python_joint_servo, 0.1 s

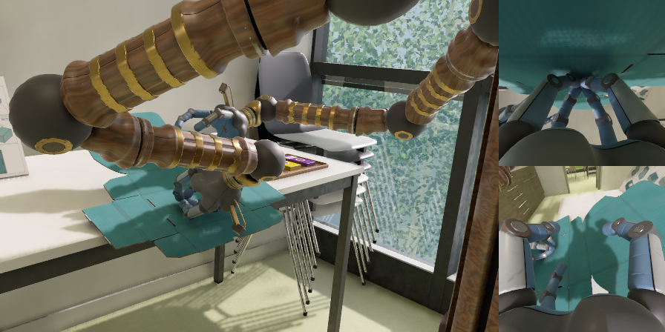R joints 48 54 -78 76 124 -66 61, 762 -86 872, 4 96 -29, 61 -25 -75, 117, tips 0 -67 178, 63 0 179, 1 70 179, -63 0 179. L joints 34 67 -124 124 -6 -93 61, 631 40 767, 85 0 -53, -37 71 -60, 5, tips 0 10 176, 12 -3 177, -1 -15 179, -15 -1 179. Torso joints 247. Base. Camera -200 715 1128, 66 -71 -24, -72 -69 6
right.servo_j([0.841, 0.946, -1.356, 1.324, 2.157, -1.153, 1.061])
right.gripper.move(0.117)
right.move_thumb(0.000, -0.067, 0.178)
right.move_index(0.063, 0.000, 0.179)
right.move_middle(0.001, 0.070, 0.179)
right.move_ring(-0.063, 0.000, 0.179)
left.servo_j([0.601, 1.162, -2.158, 2.161, -0.101, -1.619, 1.057])
left.gripper.move(0.005)
left.move_thumb(0.000, 0.010, 0.176)
left.move_index(0.012, -0.003, 0.177)
left.move_middle(-0.001, -0.015, 0.179)
left.move_ring(-0.015, -0.001, 0.179)
torso.move(0.247)
base.move(0.000, 0.000, 0.000)

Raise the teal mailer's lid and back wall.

right.servo_j([0.892, 0.908, -1.358, 1.395, 2.124, -1.147, 0.932])
right.gripper.move(0.116)
right.move_thumb(0.000, -0.068, 0.178)
right.move_index(0.067, 0.000, 0.179)
right.move_middle(0.000, 0.072, 0.179)
right.move_ring(-0.067, 0.000, 0.179)
left.servo_j([0.599, 1.157, -2.161, 2.144, -0.097, -1.605, 1.059])
left.gripper.move(0.018)
left.move_thumb(0.000, 0.024, 0.183)
left.move_index(0.020, 0.006, 0.181)
left.move_middle(0.000, -0.015, 0.179)
left.move_ring(-0.015, 0.000, 0.179)
